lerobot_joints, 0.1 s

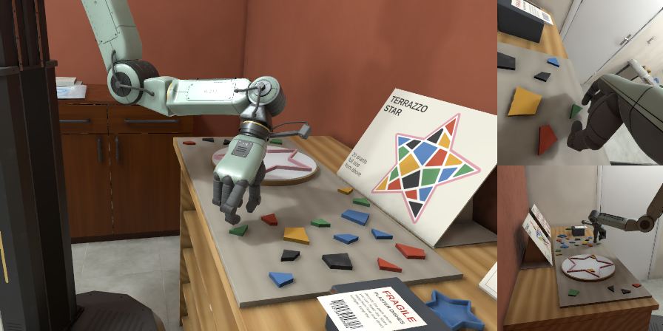R joints 17 16 82 -37 -99 89, 519 -266 36, 0 0 -100, -38 -93 0, 26, tips 22 25 129, 22 88 130, 8 52 89, -13 48 80. Torso joints 784. Base. Camera 564 -989 409, -5 94 -34, 99 8 7
{"j1.pos": 17.2, "j2.pos": 15.6, "j3.pos": 82.1, "j4.pos": -37.4, "j5.pos": -99.1, "j6.pos": 89.4, "grip.pos": 22, "thumb_x.pos": 22.3, "thumb_y.pos": 25.2, "thumb_z.pos": 128.9, "index_x.pos": 22.1, "index_y.pos": 87.6, "index_z.pos": 130.3, "middle_x.pos": 8.1, "middle_y.pos": 52.3, "middle_z.pos": 89.4, "ring_x.pos": -13.4, "ring_y.pos": 48.3, "ring_z.pos": 79.5, "t1.pos": 783.9, "forward.pos": 0.0, "left.pos": 0.0, "turn_left.pos": 0.0}

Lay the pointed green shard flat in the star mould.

{"j1.pos": 17.7, "j2.pos": 16.1, "j3.pos": 80.5, "j4.pos": -37.2, "j5.pos": -98.0, "j6.pos": 89.7, "grip.pos": 22, "thumb_x.pos": 22.4, "thumb_y.pos": 25.0, "thumb_z.pos": 128.9, "index_x.pos": 22.0, "index_y.pos": 87.2, "index_z.pos": 130.2, "middle_x.pos": 8.2, "middle_y.pos": 52.3, "middle_z.pos": 88.8, "ring_x.pos": -13.4, "ring_y.pos": 48.4, "ring_z.pos": 78.9, "t1.pos": 783.9, "forward.pos": 0.0, "left.pos": 0.0, "turn_left.pos": 0.0}
